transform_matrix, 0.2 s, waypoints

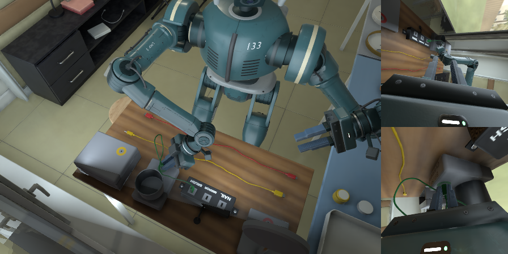R 451 -117 62, 39 -57 -73, 82 57 -1, 12. L 360 265 312, 45 -79 -41, -10 -50 86, 32. Base. Camera 797 154 936, -50 -24 -83, -38 92 -3
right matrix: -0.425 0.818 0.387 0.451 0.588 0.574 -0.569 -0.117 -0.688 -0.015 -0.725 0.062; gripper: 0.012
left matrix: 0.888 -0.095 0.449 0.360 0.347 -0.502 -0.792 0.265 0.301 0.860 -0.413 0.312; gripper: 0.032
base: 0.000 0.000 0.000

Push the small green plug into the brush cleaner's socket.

right matrix: -0.425 0.818 0.386 0.451 0.588 0.574 -0.569 -0.117 -0.688 -0.015 -0.726 0.061; gripper: 0.028
left matrix: 0.888 -0.096 0.449 0.360 0.347 -0.502 -0.792 0.264 0.301 0.860 -0.412 0.312
